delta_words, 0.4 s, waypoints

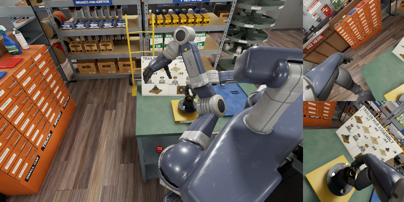R 235 666 742, -1 100 -1, -44 0 90, 24, tips 14 24 124, 25 63 126, 6 64 125, -10 43 56, -22 41 51. L 25 438 631, 8 99 7, 100 -7 -2, 96, tips 15 12 123, 21 -106 124, 4 -106 125, -13 -107 122, -28 -104 102. Base. Camera 813, -1 69 73, 100 2 0

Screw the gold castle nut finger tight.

R near 1 cw 48 tipright 1 close 15t505518496i497487496m500492497r500500500l500500500 L left 1 near 1 tipaway 0 B500500500
